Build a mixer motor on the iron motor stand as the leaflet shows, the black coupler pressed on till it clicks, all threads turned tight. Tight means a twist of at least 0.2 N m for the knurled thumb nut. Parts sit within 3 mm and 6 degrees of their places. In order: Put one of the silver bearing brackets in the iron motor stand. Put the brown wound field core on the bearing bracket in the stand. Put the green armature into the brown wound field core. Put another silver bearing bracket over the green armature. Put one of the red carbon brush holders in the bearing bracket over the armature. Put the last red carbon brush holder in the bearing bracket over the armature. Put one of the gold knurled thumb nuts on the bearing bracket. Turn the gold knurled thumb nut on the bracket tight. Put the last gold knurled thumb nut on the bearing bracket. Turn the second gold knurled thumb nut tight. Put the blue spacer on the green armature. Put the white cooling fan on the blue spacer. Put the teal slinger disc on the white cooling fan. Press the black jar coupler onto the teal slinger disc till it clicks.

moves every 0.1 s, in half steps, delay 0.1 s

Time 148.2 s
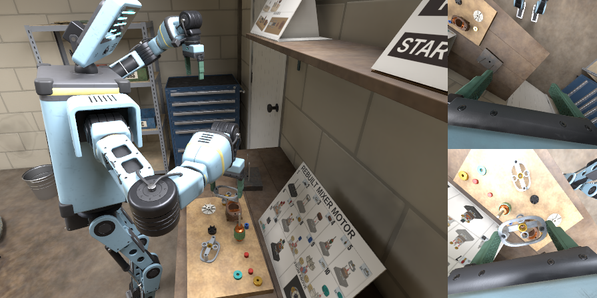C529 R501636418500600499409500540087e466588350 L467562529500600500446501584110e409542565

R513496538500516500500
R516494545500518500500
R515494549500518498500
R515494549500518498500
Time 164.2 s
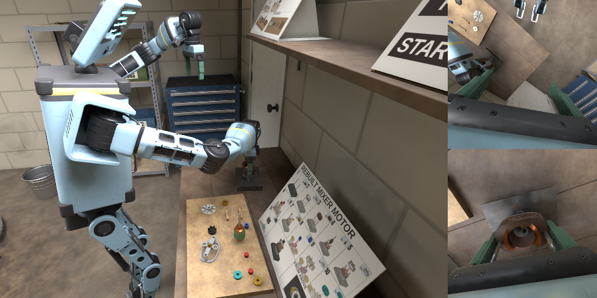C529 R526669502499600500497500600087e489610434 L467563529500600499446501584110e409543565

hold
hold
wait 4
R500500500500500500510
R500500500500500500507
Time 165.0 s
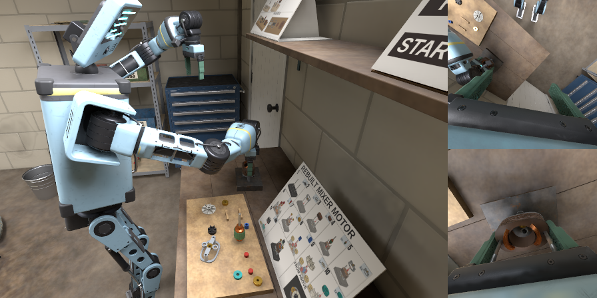C529 R526669502499600500497500600087e489610434 L467562529500600500446501584110e409542565

hold
hold
hold
hold
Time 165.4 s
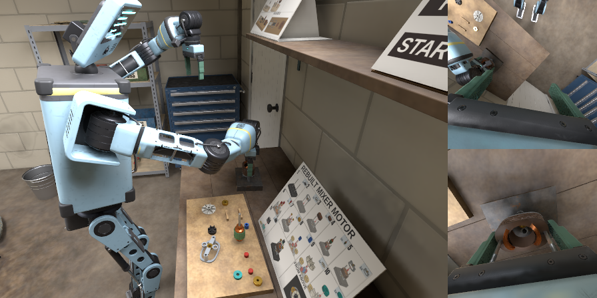C529 R526669502499600500497500600094e489610434 L467563529500600499446501584110e409543565

R498494500
R498478500
R500458500
R502434500
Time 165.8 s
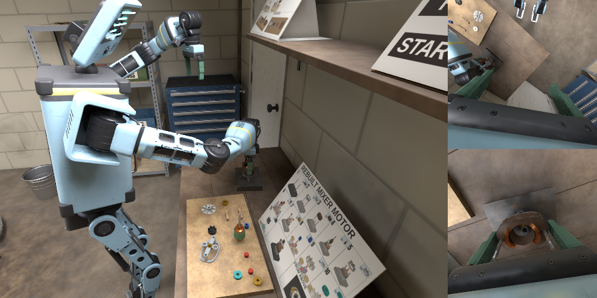C529 R526664502499600500497500600094e490608433 L467562529500600499446501584110e409543565

R500422498
R499420496
R498432488500500502500
R494442461
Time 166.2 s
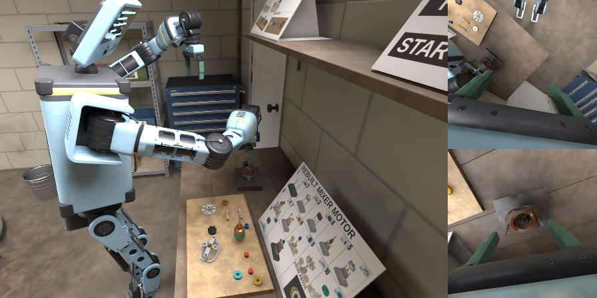C529 R526648501499600500497500600094e493602431 L467562529500600499446501584110e409543565

R488452428
R485460397500500500500e514484391
R481466378e509474370
R480472370e497476366
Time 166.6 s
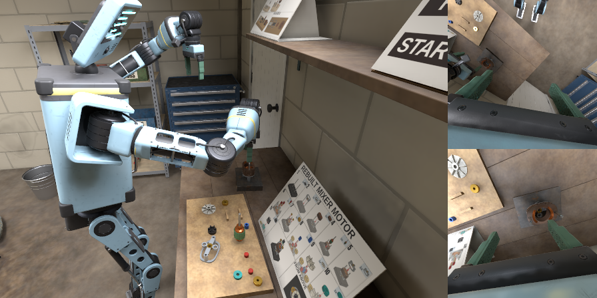C529 R523639481499600500497500600094e495599410 L467562529500600499446501584110e409542565

R477480367
R479482368
R479484368500500500500
R479488366
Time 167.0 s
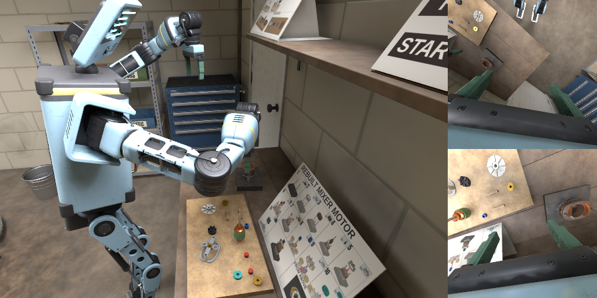C529 R519635456499600500497500600094e492596389 L467562529500600499446501584110e409543565

R477492365
R479496368
R480500372
R481506382
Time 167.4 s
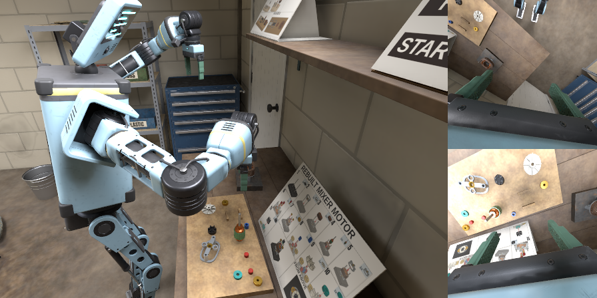C529 R514634427500600500497499600094e479587362 L467562529500600499446501584110e409543565

R484512401500500500500
R488518430
R494518457
R499516480
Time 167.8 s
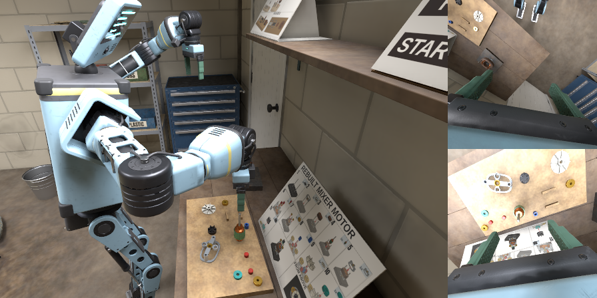C529 R511637408500600501496499600094e464574348 L467562529500600499446501584110e409543565

R501512492
hold
hold
hold
R500508502498500500460
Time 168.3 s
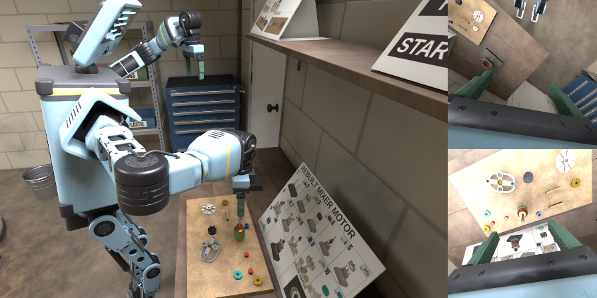C529 R511639406499600500497500600094e463572347 L467562529500600499446501584110e409542565

R500518502498500500460
R500522502500500500460
R500522500500500500460
R500522500500500500464
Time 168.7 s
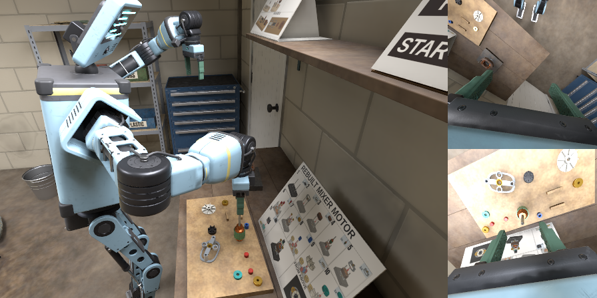C529 R511642407499600500496500600049e464573347 L467562529500600499446501584110e409543565

R500522500
R502522500
R500522500
R500528500
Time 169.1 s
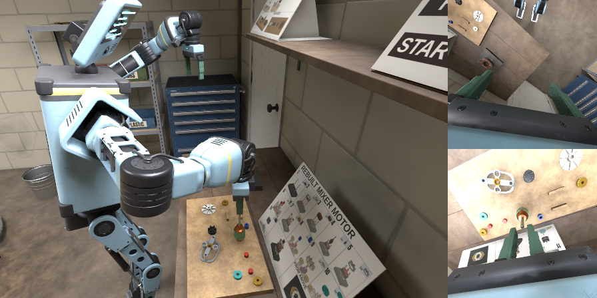C529 R511647407499600500496500600020e464574348 L467562529500600499446501584110e409543565

R500534500
R500532500498500500500
R500526500
R500516500
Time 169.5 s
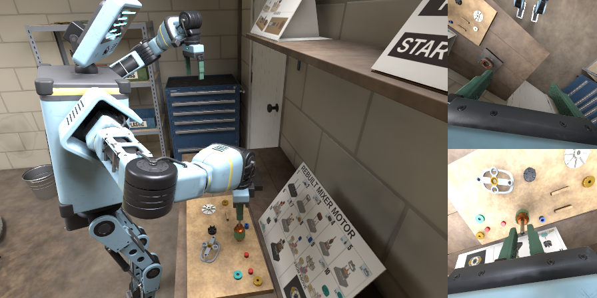C529 R511653407499600499497501600020e465576348 L467562529500600499446501584110e409543565

hold
hold
R500498500500500500480
hold
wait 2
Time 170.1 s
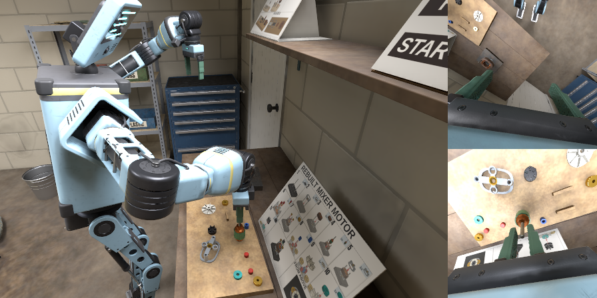C529 R511655407499600499497501600020e466577349 L467562529500600499446501584110e409542565

hold
hold
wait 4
R500498500
R500480500
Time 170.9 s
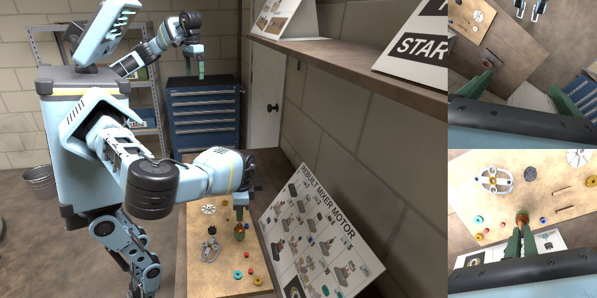C529 R511655407499600499497501600007e466577349 L467562529500600499446501584110e409543565

R501458506
R504440531
R508432560
R513432591
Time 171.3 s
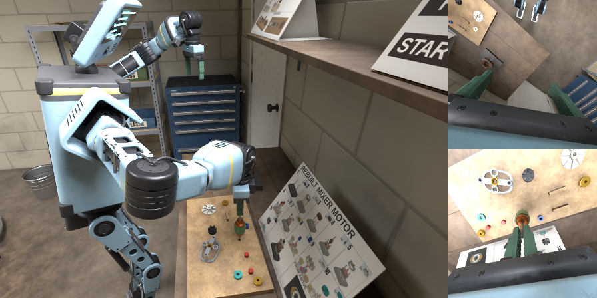C529 R511647409499600499497501600007e466576349 L467562529500600500446501584110e409542565

R518436612502500498500
R519444624e576558592
R520450626e575546608
R520456628e570528617
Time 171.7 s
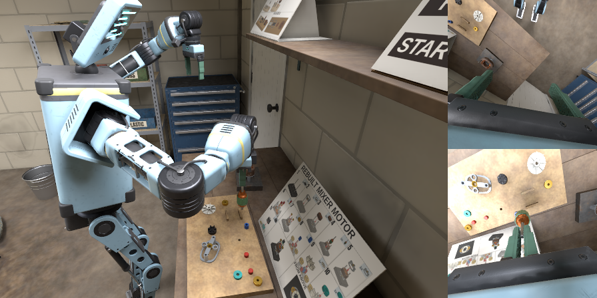C529 R515633435500600499496501600007e484591370 L468563529500600500446501584110e410543565

R518460630502500500500e562496616
R518464630e552472615
R520466630e544460615
R522468630e534454618
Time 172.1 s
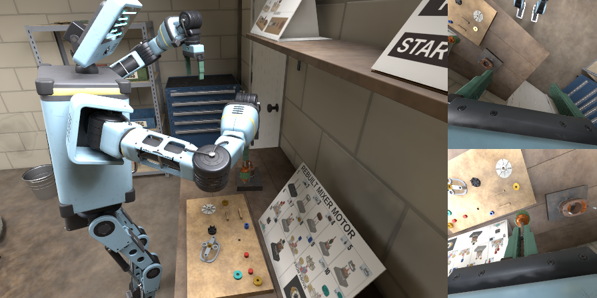C529 R519624463500600499497501600007e496587395 L467562529500600500446501584110e409542565

R520476630502502500500e523466624
R520480628e508478624
R517492618e499484621
R515508591
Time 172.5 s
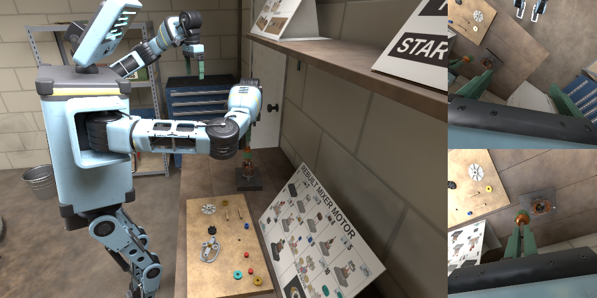C529 R524620491499600500497500600007e498581422 L467562529500600500446501584110e409542565

R511524562
R506550529
R503568507
R500564498500500500500
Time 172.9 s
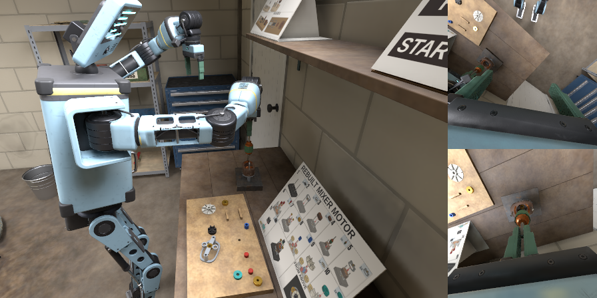C529 R526625502500600500497500600007e497582431 L467562529500600499446501584110e409542565

R500548498
R500528500
R500514500
R498504500
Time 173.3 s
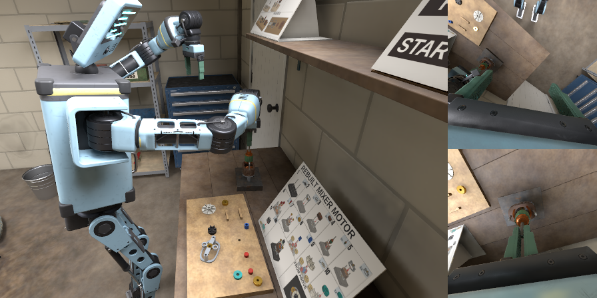C529 R526636502500600500497500600007e497588430 L467562529500600500446501584110e409542565

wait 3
R500498500
hold
hold
R500500500
R500504500
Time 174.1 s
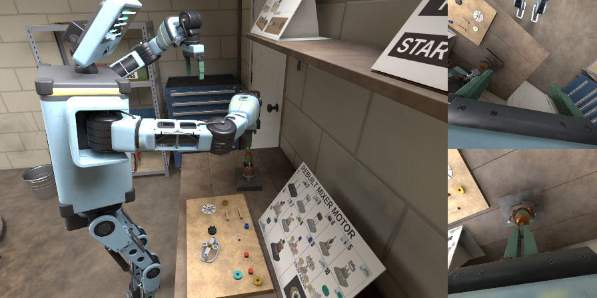C529 R526637502500600500497500600007e497588430 L467562529500600499446501584110e409542565

R500508498
R502510498
R502510498
R500508500
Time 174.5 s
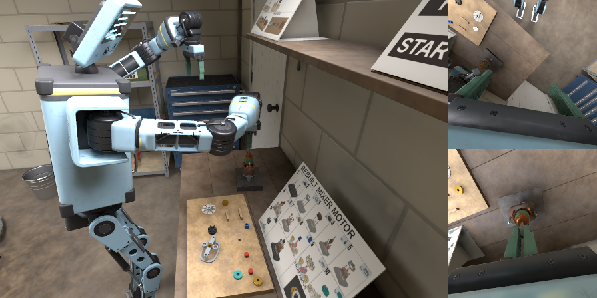C529 R526639502500600500497500600007e496589430 L467562529500600499446501584110e409543565

R498508500
R500508500
R500510500
R500510500
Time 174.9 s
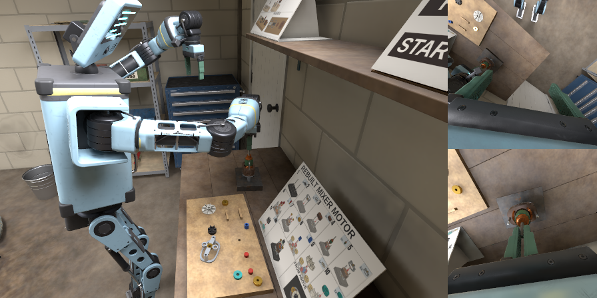C529 R526641502500600500497500600007e496591430 L467562529500600499446501584110e409542565

R498510500
R500508500
R500508500
R500508500
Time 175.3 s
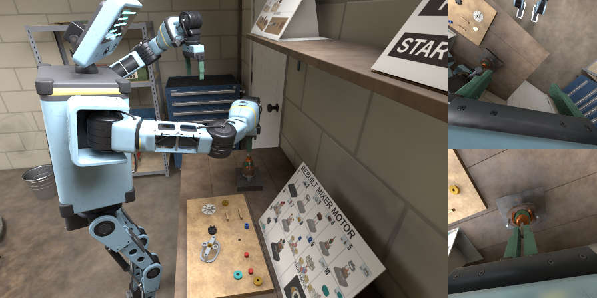C529 R526644502500600500497500600007e496592430 L467562529500600499446501584110e409542565

R500508500
R500508500
R500508500
R500510500
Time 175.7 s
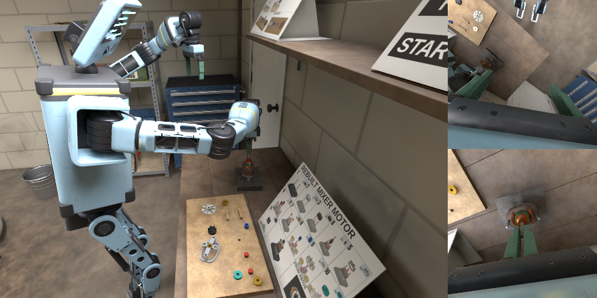C529 R526646502500600500497500600007e496593430 L467562529500600499446501584110e409542565

R500510500
R500508500
R500508500
R500508500
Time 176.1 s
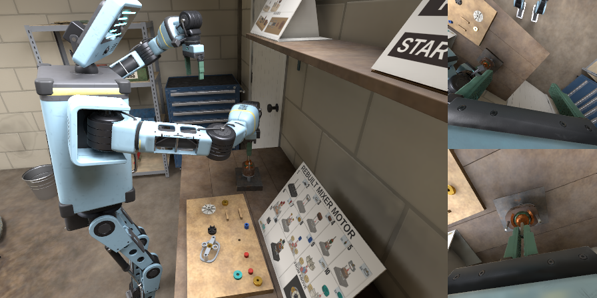C529 R526648502500600500497500600007e496594430 L467562529500600499446501584110e409542565

R500508500e500496502
R500508500e500496502
R500504500e500500502
Re502502500
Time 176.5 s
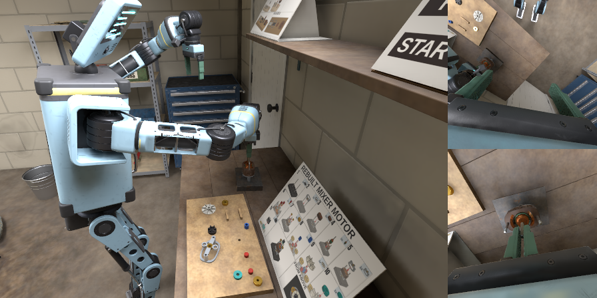C529 R526650502499600500497500600007e495594430 L467562529500600500446501584110e409542565

R500502500
hold
hold
R500498500
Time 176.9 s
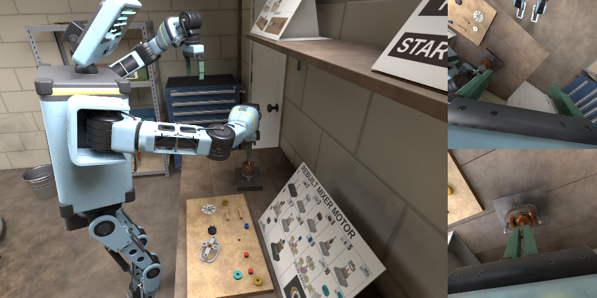C529 R526650502500600500497500600007e495594430 L467562529500600499446501584110e409543565

hold
hold
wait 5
R500500500500500500540
R500500500500500500540
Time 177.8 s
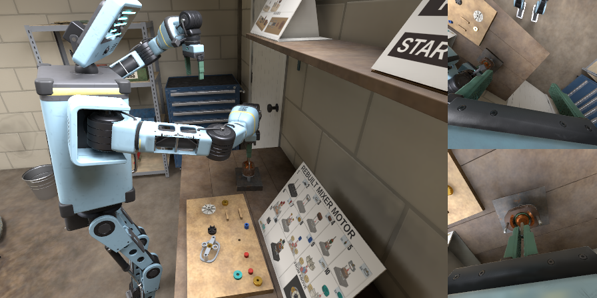C529 R526650502500600500497500600008e495594430 L467562529500600499446501584110e409542565

R500500500500500500540
R500500500500500500540
R500500500500500500540
R500500500500500500540
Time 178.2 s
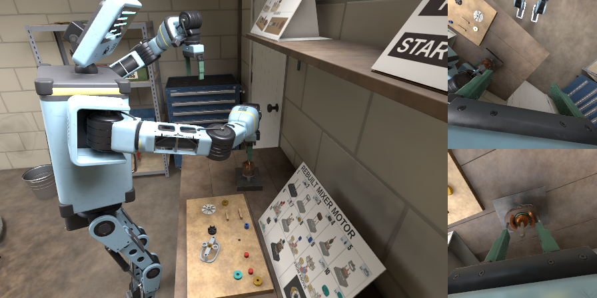C529 R526650502500600500497500600066e495594430 L467562529500600499446501584110e409543565

R500500500500500500526
hold
hold
hold
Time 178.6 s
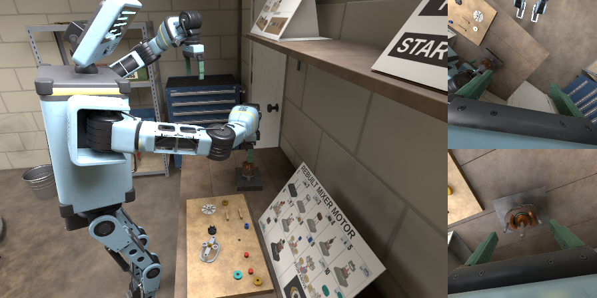C529 R526650502500600500497500600099e495594430 L467562529500600499446501584110e409543565

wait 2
R500496500
R500478500
R499460496
R494450485500502500500
R487452466
